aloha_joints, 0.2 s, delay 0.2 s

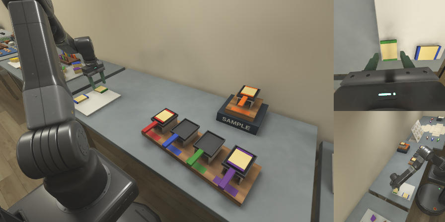R joints -56 53 65 0 61 143, 454 469 55, 0 0 -100, -100 -5 0, 62. Torso joints 500. Base. Camera 26 -385 512, 60 50 -62, 60 -80 -5
[-0.978, 0.932, 1.141, 0.001, 1.067, 2.497, 0.56, 0.500, 0.000, 0.000, 0.000]

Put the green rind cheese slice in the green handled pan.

[-0.978, 0.936, 1.147, 0.001, 1.056, 2.496, 0.56, 0.500, 0.000, 0.000, 0.000]
